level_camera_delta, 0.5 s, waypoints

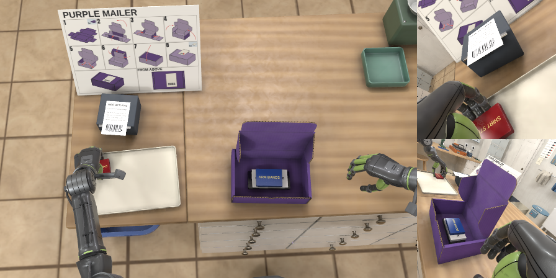R 417 1213 355, -35 94 -4, -70 -23 67, 32, tips 15 24 124, 21 70 125, 4 70 125, -13 71 122, -27 73 110. L -335 1367 447, 0 100 3, 16 3 -99, 45, tips 16 -17 124, 21 -77 125, 4 -77 125, -12 -77 122, -28 -74 109. Base. Camera 2286, 0 93 37, 100 0 0

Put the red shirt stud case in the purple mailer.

R500500500500500500501t500500500i500500500m500501500r500500500l500500500 L505442491500500500485t500480496i500512498m500505499r500504499l500500500 B500500500
